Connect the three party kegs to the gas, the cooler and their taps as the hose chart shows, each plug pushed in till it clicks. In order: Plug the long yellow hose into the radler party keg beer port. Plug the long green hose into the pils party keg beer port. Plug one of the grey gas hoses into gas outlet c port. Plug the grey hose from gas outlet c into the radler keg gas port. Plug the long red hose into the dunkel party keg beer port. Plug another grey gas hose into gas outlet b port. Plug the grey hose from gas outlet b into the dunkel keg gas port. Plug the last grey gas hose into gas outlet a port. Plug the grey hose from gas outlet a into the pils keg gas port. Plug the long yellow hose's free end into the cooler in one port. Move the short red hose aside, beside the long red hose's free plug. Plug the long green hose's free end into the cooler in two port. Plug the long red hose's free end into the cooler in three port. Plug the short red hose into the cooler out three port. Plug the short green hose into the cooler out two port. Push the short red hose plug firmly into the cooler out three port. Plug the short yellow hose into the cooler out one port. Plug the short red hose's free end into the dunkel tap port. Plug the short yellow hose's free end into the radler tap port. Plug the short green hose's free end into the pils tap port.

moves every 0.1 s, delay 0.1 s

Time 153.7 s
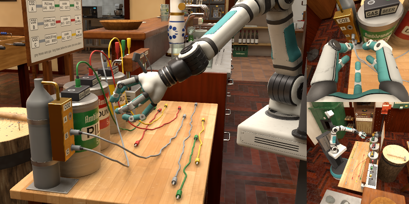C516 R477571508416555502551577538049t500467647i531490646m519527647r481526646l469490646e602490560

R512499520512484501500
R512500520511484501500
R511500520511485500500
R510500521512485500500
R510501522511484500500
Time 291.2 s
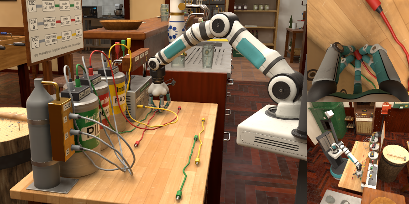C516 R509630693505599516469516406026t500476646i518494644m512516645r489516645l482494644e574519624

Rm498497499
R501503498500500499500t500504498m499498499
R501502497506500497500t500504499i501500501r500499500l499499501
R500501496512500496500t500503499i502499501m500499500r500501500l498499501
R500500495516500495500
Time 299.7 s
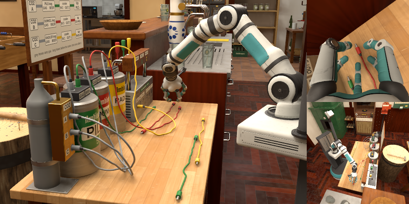C516 R530617718515581557488559420060t500461647i536488647m522531647r478531647l464488647e582511622

R503486480481495499500t500489500i512496500m507509500r493510500l489496500
R503486480481495499500t500489500i511497500m507510500r493510500l489496500
R503486480481495499500t500489500i511497500m507510500r493510500l488496500
R502487479481495499500t500489500i511496500m507510500r493509500l488496500
R501489480481495500500t500489500i511496500m507510500r493509500l488496500
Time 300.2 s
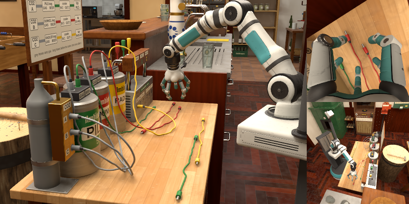C516 R531611706513595528497529404095t500444647i553483647m532545647r468545647l448483647e586508621

R500493483482496500500t500489500i511496500m507510500r493509500l489497500
R497499486484496500500t500489500i511496500m507509500r493510500l489497500
R491507491488497500500t500489500i511496500m507509500r493510500l489497500
R487515496492498500500t500489500i511497500m507509500r493510500l489496500
R482524501t500488499i511497499m507509499r493509499l489496499
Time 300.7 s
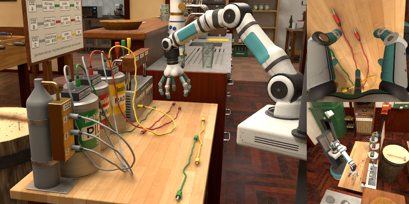C516 R529609697511599500505500400131t500426647i569477647m543559647r457559647l430478647e585511625

R479529504499500500500t500489499i511497499m507509499r493509499l489496499
R486520503t500491500i510497500m506508500r494508500l491497500
R496506501i506498500r497505500l494498500
Rm501502500
hold
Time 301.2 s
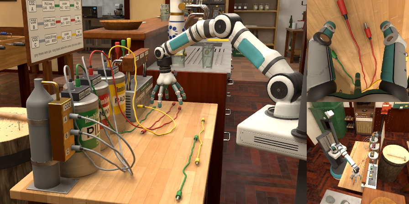C516 R521620698512599497506496400158t500410646i586472647m553573647r447573647l414472647e578520630

R500500500
R496506502
R492512504
R493514503
R498512501
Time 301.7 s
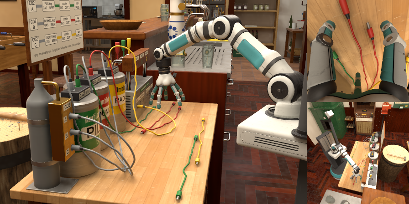C516 R519622699512599497506496400158t500410647i585472647m553573647r448573647l414472647e577523631

R501509500
R502506500500500500500
R507501498500500498500
R513497497499500497500
R516495496499500496500
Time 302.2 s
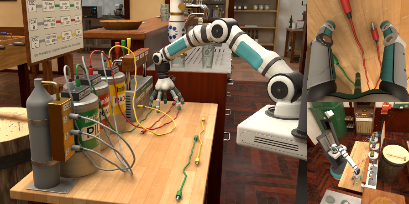C516 R520627699513599497506496400158t500410647i585472647m553573646r448573647l414472647e576525632

R517495497499500495500
R517496496499500495500
R515495497499500496500
R509491498
R502486500499500499500t500502500i498500500m499498500r501499500l502501500
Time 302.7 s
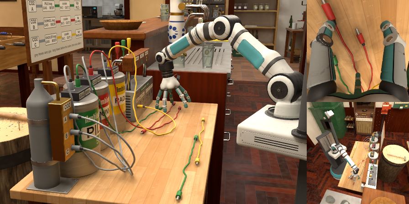C516 R528625697521598495505494400158t500410647i585472647m553573646r448573647l414472647e578522631

R499480500t500505500i495502500m497496500r503496500l506502500
R499478500t500508500i492503500m495493500r504493500l508503500
R500484499t500510500i491503500m494492500r505492500l509503500
Rt500510500i490503500m494492500r506492500l510503500
Rt500507500i490503500m494492500r506492500l510503500
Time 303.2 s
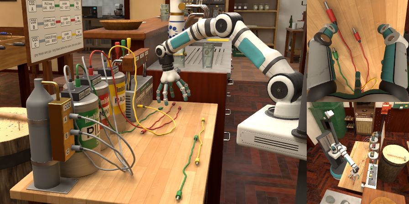C516 R528616697522597494505493400146t500419647i577475647m548565647r452566647l423475647e579520630

Rt500506500i490503500m494491500r506492500l510503500
Rt500505500i490503500m493491500r506492500l510503500
Rt500506500i490503500m493491500r506492500l510503500
Rt500507500i489503500m493491500r506492500l510503500
Rt500508500i489504500m493491500r506492500l510503500
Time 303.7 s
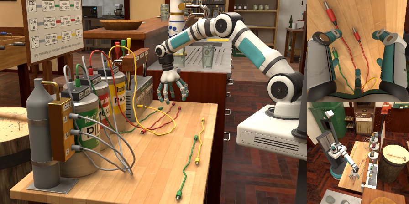C516 R528616697522597494505493400118t500430647i562480647m538552647r461553647l438480647e579520630

Rt500508500i489504500m493491500r506491500l510504500
Rt500508500i489504500m493490500r506491500l511504500
Rt500509500i489503500m493490500r507491500l511504500
Rt500509500i489503500m493490500r507491500l511504500
Rt500509500i489504500m493490500r507490500l511504500
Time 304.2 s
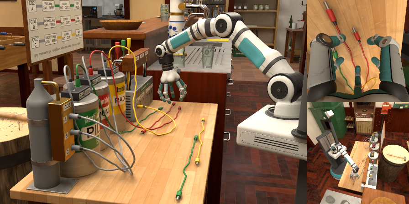C516 R528616697522597494505493400088t500442647i546485647m528539647r470541647l453485647e579520630

Rt500510499i489504499m493491499r507490499l512504499
Rt500510499i494502499m497495499l506502499
Rt500511500i495502500m497496500r504495500l506502500
Rt500511500i497501500m499498500r503496500
Rt500503500i499500500m499499500r501498500l502500500
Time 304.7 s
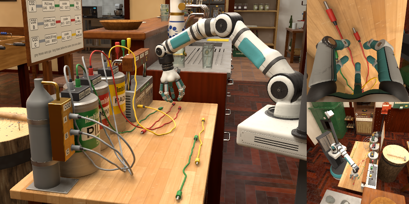C516 R528616697522597494505493400059t500458646i533489646m520528646r479529647l466489647e579520630

Rt500505498i491503497m495493497r506492497l510503497
R501498500t500502500i499500500m500499500r501499500l501500500
R501494502502504501500t500504500
R500490504504509503500r498503501
R496488505505512504500t500503499i496501498m497497498r503496498l504501498
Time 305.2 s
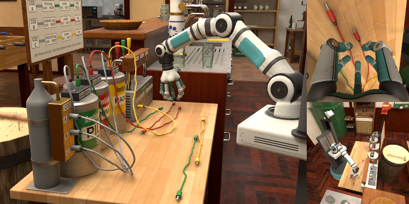C516 R528615698521598495503494400048t500465646i529491646m518525646r482525646l471491646e580519630

R492488505505514504500t500501500i501500500m500501500r499501500l499500500
R488491503506515504500
R485493502506515504500t500500501
R482495500506515505500
R481498499506515505500
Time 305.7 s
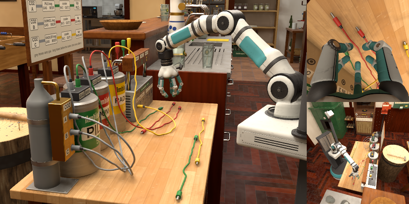C516 R523610700513599500477503403048t500467646i530490646m518526646r481526646l470490646e580517628

R480501498506514504500
R479504497506513504500
R481509497505510504500
R485512498503507503500
R491515500502504502500
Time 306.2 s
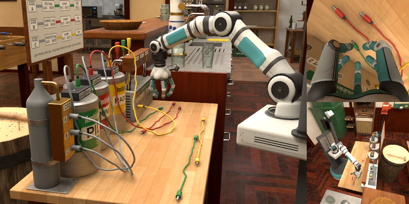C516 R511612700507599508453510412048t500467647i531490646m519526646r481526646l469490647e577519626

R498516501
R502512501
R502507501
R501504500
R501502500
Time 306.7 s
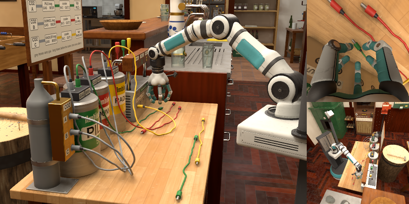C516 R509619700505599510450511414048t500467647i531490646m519526646r481526646l469490647e575521627

hold
hold
R502509500
R502518500
R502520500
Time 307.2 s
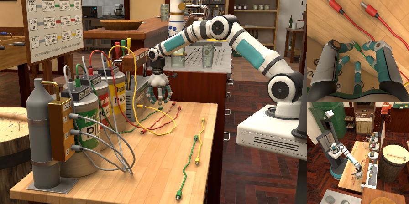C516 R509621700505599510450511414048t500467647i531490646m519526646r481526646l469490647e574522628

R501515500
R501511500
R501507500
R501503500
R501502499t500502500i499500500m500500501r501499500l502500500
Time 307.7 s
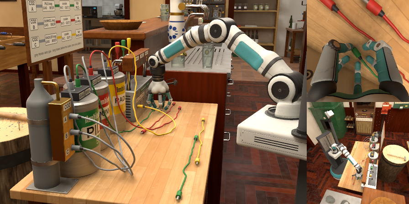C516 R509629700505599510450511414048t500468646i531490646m519526646r481526646l469490647e573525629

Rt500505500i496501500m498497500r503496500l505501500
Rt500508500i493502500m496494500r505493500l508502500
R501502499500500500500t500511500i490503500m494491500r506492500l505502500
R500503499500500499500t500506500i496501500m497496500r503496500l505502500
R500504498500500499500t500507499i496502500m497496500r503496500l505502500
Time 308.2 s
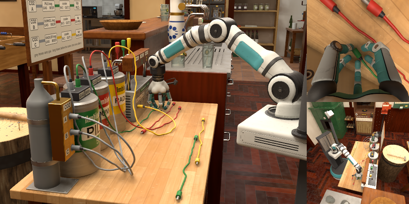C516 R510629701506599511450513414038t500471648i525492646m515521647r485521647l475492647e573525629

Rt500505497i497501498m498497498r503497498l505502498
R500504497501499500500t500507497i494502497m496495497r504495497l506502497
R500504497501499499500r503495497l505501497
hold
hold
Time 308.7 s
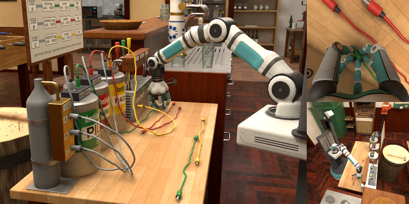C516 R509630701508599514451516414027t500476646i518494644m512517645r489516645l482494644e572525628

Ri499500500m498497499
hold
R500503498500500500500i500500501r502498499l500500501
R500503498506499497500t500504499i501500501m499499499r501499500l499500501
R500502497511497494500t500503499i502499501r501500500l498500501
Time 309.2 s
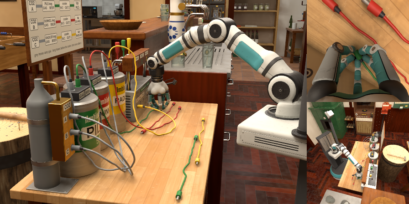C516 R509630700508599515451517414026t500476646i517495644m512516645r489515645l484494644e572525628

R499501496514495492500m499500500
R499500496516495492500i502499501m500500501l498499501
R499500496516495492500m500501501r500501501l498499501
R500500497516495492500t500502500
R500501497517495493500i501500500
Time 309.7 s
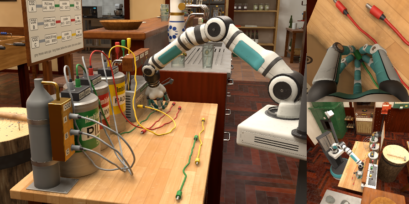C516 R509629699519590540462544419025t500476646i519494645m512516645r488515645l481494645e568523621

R500501497517495493500m501502501r500502500
R500501497517496493500
R500502497516496494500
R501502498510497497500l499500500
R502502500504499499500r500502501
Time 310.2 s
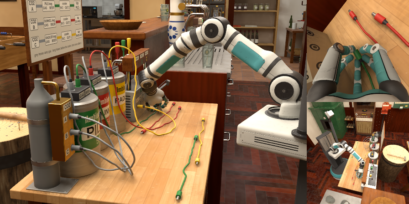C516 R508628698525571566475570433025t500476647i520494645m512515645r488515645l481494646e563524615

hold
hold
Rm500502501
Ri501500500m501503501
Rt500498500i503499501m502505502r498504502l498499501
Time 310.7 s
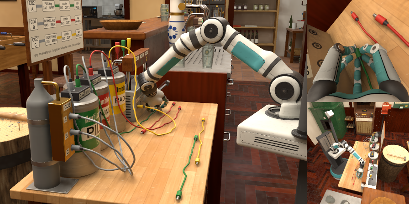C516 R508628698525569568476573435023t500478646i520494645m512514645r488514645l480493646e563524615

Rt500497500i504499501m503506502r497506502l496499501
Rt500497500m503507502
Rm504508502r496507502
Rm504508503r496508502
Rm505509503r495509502
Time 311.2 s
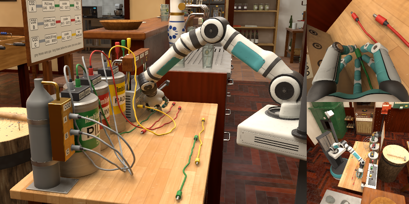C516 R508628698524569568476573435027t500475646i523493646m512515644r488516645l476492647e563524615

Rt500501500i499500500m503506503r498505502l501500500
Rt500505500i496501500m500501502r501500502l505501500
Rm500500502
Rt500505500i496501500m499499501r502499501l505502500
Rt500501499i498501499m499501500r501501500l502501499
